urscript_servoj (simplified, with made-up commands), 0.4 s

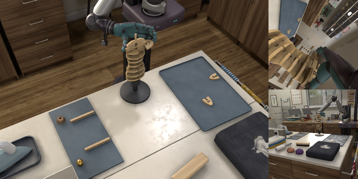R joints 59 33 -15 98 -95 -105 -43, 428 -326 1175, 100 -6 -2, 6 100 -3, 96, tips 15 -27 114, 21 123 112, 4 124 113, -13 125 109, -29 121 88. Torso joints 714. Base. Camera 1192 -831 1950, -56 35 -75, 52 85 1
servoj([1.0240, 0.5784, -0.2612, 1.7106, -1.6639, -1.8385, -0.7505])
rq_move(0)
set_thumb([0.015, -0.027, 0.114])
set_index([0.021, 0.123, 0.112])
set_middle([0.004, 0.124, 0.113])
set_ring([-0.013, 0.125, 0.109])
set_little([-0.029, 0.121, 0.088])
set_torso([0.714])
set_base([0.000, 0.000, 0.0000])

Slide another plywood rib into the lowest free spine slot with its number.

servoj([1.0374, 0.5666, -0.2306, 1.7209, -1.6747, -1.8122, -0.7660])
set_thumb([0.015, -0.013, 0.121])
set_index([0.021, 0.114, 0.117])
set_middle([0.004, 0.118, 0.116])
set_ring([-0.013, 0.119, 0.114])
set_little([-0.028, 0.115, 0.094])
